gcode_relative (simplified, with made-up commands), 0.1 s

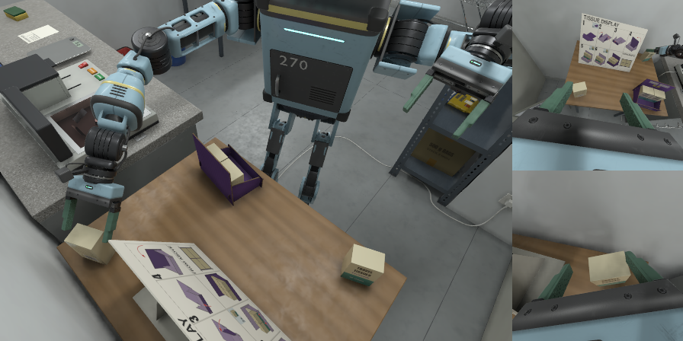R 787 -338 1006, 77 6 -64, 8 -100 0, 97. L 436 296 1285, 71 -33 -63, -43 -90 0, 87. Base. Camera 942 124 1644, -58 -20 -79, -36 93 3

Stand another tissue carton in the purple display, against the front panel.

T1 G91 G1 X2.4 Y-3.8 Z-6.4 A0.0 B0.0 C-0.4 S97.0
